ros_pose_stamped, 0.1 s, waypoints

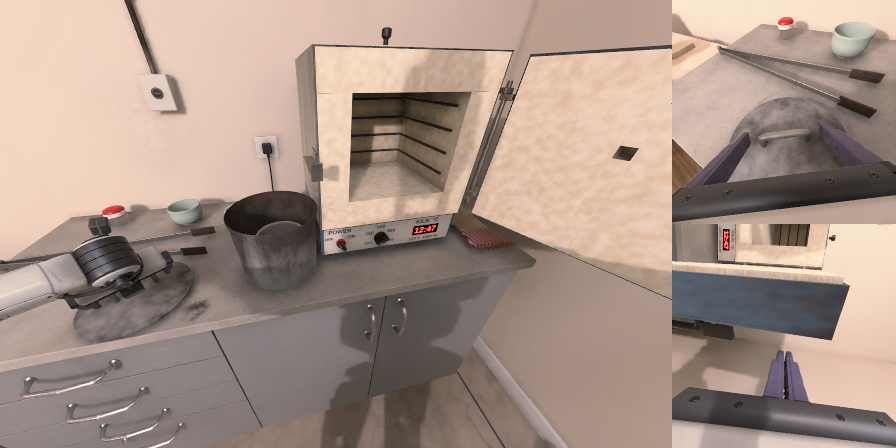R 305 -779 434, 98 -2 -17, 17 -2 98, 3. L 626 369 36, 56 43 -71, 61 -79 0, 126. Head -13 33. Camera 157 -20 449, 82 -19 -54, -23 -97 0
right_pose: {position: {x: 0.3054, y: -0.7789, z: 0.4338}, orientation: {x: 0.553, y: 0.531, z: 0.454, w: 0.454}}
right_gripper: {position: 0.0029}
left_pose: {position: {x: 0.6263, y: 0.3685, z: 0.0358}, orientation: {x: -0.875, y: -0.296, z: -0.362, w: 0.124}}
left_gripper: {position: 0.1264}
head: {pan: -0.228, tilt: 0.575}

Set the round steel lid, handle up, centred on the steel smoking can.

right_pose: {position: {x: 0.3049, y: -0.7796, z: 0.4346}, orientation: {x: 0.554, y: 0.531, z: 0.453, w: 0.455}}
right_gripper: {position: 0.0065}
left_pose: {position: {x: 0.6262, y: 0.3684, z: 0.0360}, orientation: {x: -0.875, y: -0.296, z: -0.362, w: 0.124}}
left_gripper: {position: 0.0864}
head: {pan: -0.236, tilt: 0.578}
